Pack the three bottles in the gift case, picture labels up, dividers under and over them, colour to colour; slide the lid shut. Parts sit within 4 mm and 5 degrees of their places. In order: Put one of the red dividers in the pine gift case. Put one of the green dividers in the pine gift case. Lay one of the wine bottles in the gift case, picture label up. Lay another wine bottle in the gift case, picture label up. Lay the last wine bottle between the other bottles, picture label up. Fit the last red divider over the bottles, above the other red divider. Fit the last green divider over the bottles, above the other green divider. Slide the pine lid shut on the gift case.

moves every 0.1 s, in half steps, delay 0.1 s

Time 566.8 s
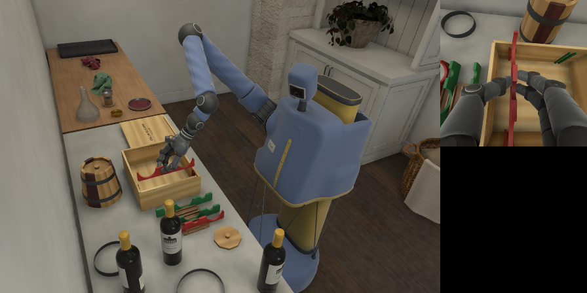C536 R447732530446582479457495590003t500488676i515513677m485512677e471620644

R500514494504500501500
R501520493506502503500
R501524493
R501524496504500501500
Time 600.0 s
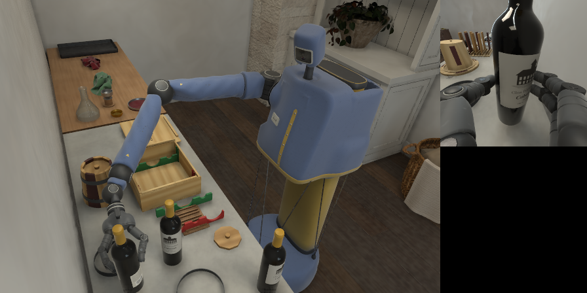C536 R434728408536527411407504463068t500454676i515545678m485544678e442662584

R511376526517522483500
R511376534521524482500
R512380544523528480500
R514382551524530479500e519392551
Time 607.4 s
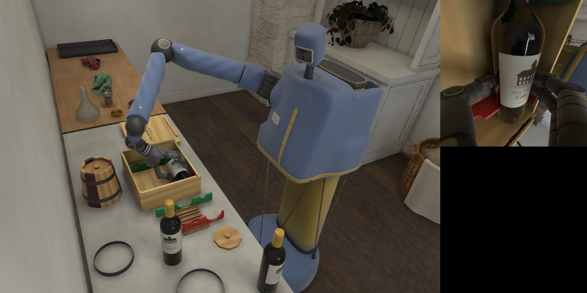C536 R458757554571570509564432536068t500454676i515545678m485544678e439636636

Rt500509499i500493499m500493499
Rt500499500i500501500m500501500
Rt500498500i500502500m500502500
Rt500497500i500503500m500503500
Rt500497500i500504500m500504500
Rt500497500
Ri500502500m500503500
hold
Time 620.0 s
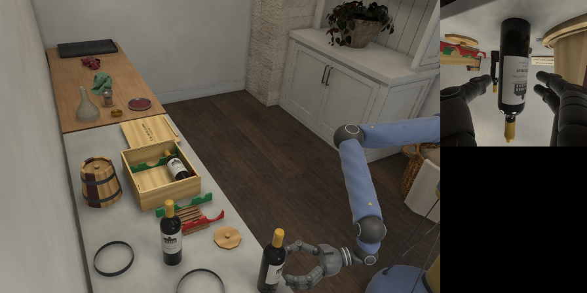C536 R569741414403524496504500400086t500445677i515554678m485553678e644681527

R463506497t500498500i500501500m500501500
R466506497500498497500
R472502500t500505500i500493500m500493500
R482502498t500501500i500499500m500499500e501478490
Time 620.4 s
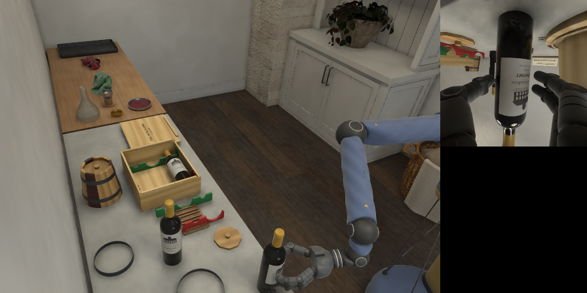C536 R561742414403524496504500400081t500448677i515551678m485551678e644674525

R490500499500500500500t500509499i500493499m500493499e501486487
Rt500520497i500487498m500487498
Rt500532493i500477496m500477496
Rt500532492i500477496m500477496
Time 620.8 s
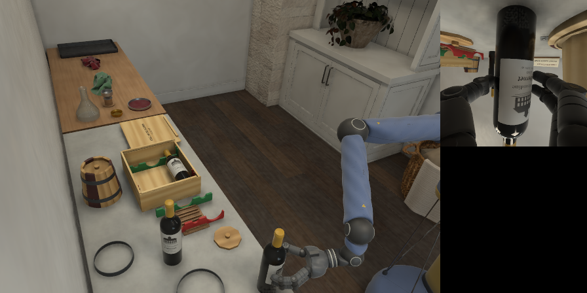C536 R558743414403524496504500400071t500452676i515545678m485546678e645672523

Rt500535491i500474495m500473495
R504494496
R504488496
R504474499i500474495
R504454499
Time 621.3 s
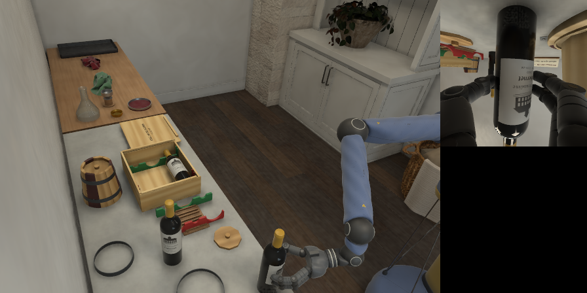C536 R558743414403525496504500400068t500454676i515544678m485545678e645672524

R503428500
R504412499e501468507
R503394500e501458507
R503382497e501458507
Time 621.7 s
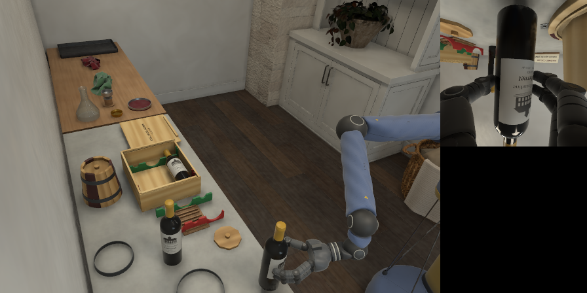C536 R558732414403525496505500400068t500454676i515545678m485545678e644668526

R503378497e504458507
R504378499e503458503
R504376499e506450500
R503376497e507450499
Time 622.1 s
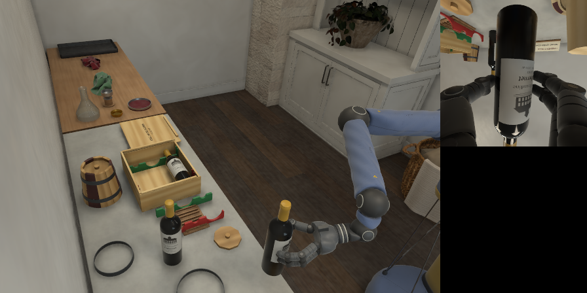C536 R558708414403525495505500400068t500454676i515545678m485545678e645660528

R503384497e507452496
R504396499e507456496
R504414499e507460496
R504438499
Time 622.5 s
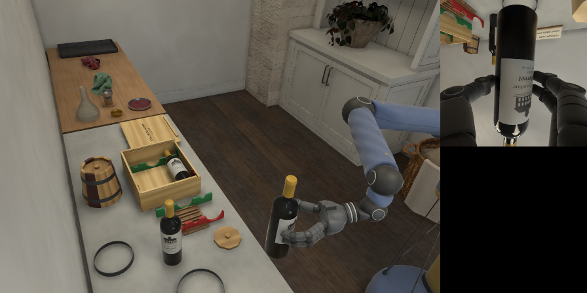C536 R558685414403525496505500400068t500454676i515545678m485545678e646649528

R504464499
R503482497
hold
hold
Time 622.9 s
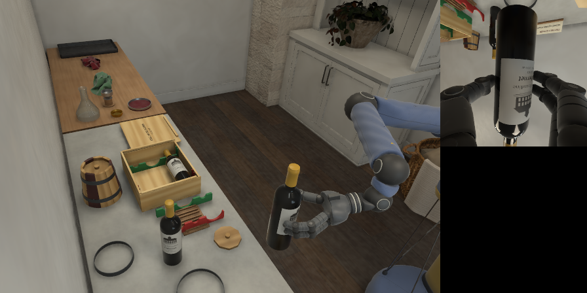C536 R558677414403525496504500400068t500454676i515545678m485545678e647645528

hold
hold
R507492499
R507492499
R507492499
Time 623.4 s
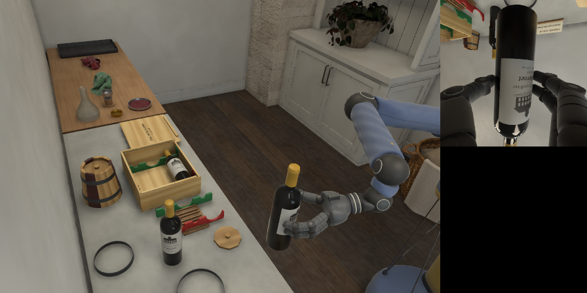C536 R558677414403525496504500400068t500454676i515545678m485545678e647645528

hold
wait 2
B502500500
B506499500
B511499500
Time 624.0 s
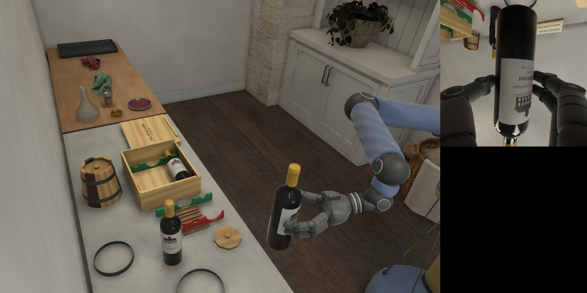C536 R558677414403525496504500400068t500454676i515545678m485545678e647645528

R501496499 B516499500
B521498500
B525497500
B530497500
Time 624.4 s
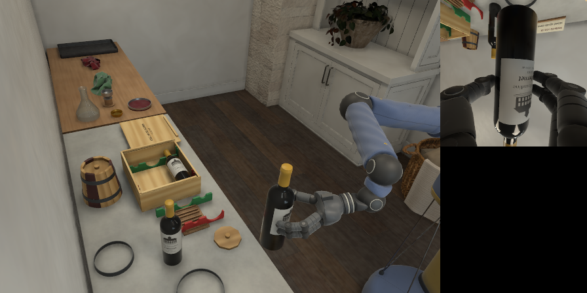C536 R552677414403525496504500400068t500454676i515545678m485545678e640645528

B533496499
B536496499
B540496500
B543496500
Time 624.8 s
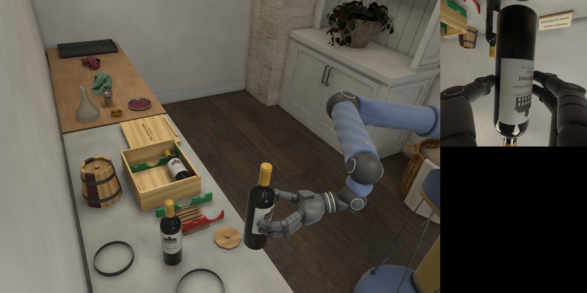C536 R538677414403525496504500400068t500454676i515545678m485545678e626645528

B545495500
B546495500
B548495500
B550495500
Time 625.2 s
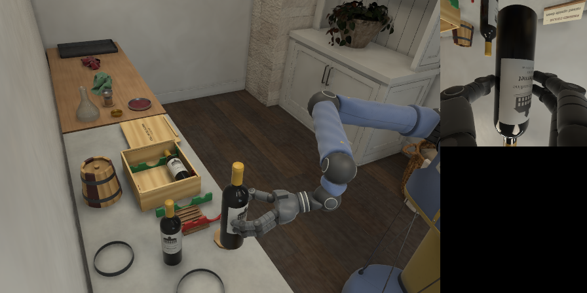C536 R518677414403525496504500400068t500454676i515545678m485545678e607645528

B551494500
B550494499
B550495499
R507490499500500503500 B549495500
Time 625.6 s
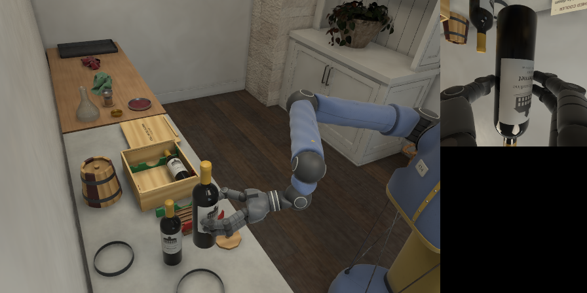C536 R497677414403525496504500400068t500454676i515545678m485545678e586645528

B548495500
B546495500
B545495500
B541496500
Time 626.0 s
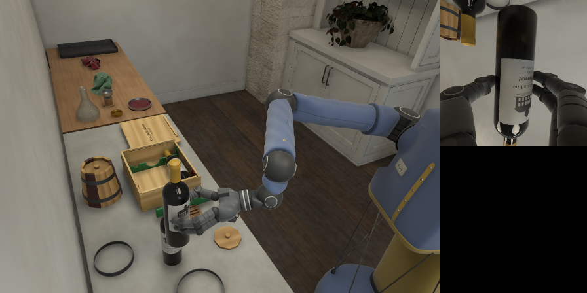C536 R476677414403524496504500400068t500454676i515545678m485545678e565645528

B539496499
B535496499
B532497500
B527497500
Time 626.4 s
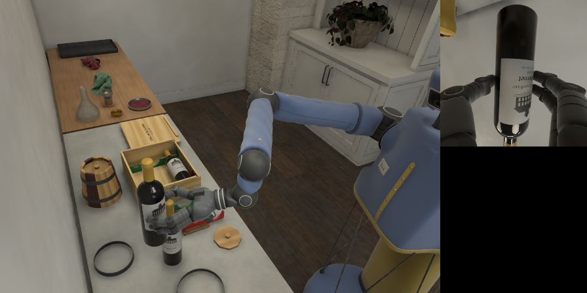C536 R459677414403524496504500400068t500454676i515545678m485545678e549645528

B523497500
B519498500
B514499500
B509499500
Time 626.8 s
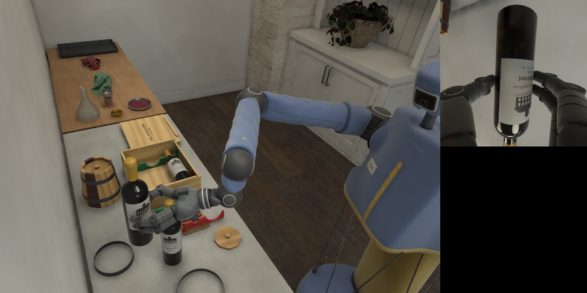C536 R449677414403524496504500400068t500454676i515545678m485545678e538645528

B505499500
hold
hold
hold
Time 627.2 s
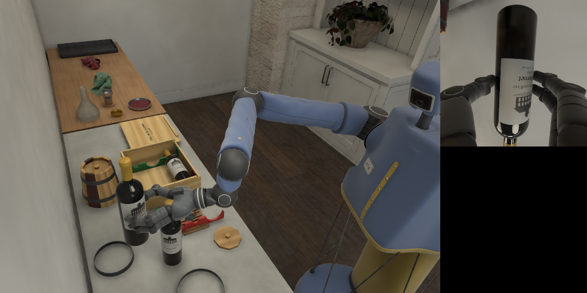C536 R447677414403524496504500400068t500454676i515545678m485545678e536645528

hold
R503496506494502497500
R501498518489502491500
R496502541480504486500
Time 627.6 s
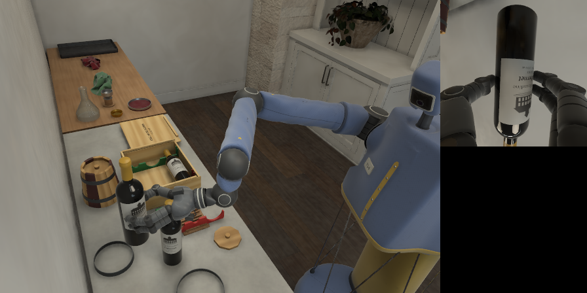C536 R447677415403525496503499400068t500454676i515545678m485545678e536646528

R491508565475506480500
R487514586469506477500e490538592
R482520602468508476500e495538609
R482524610468508476500e499542616
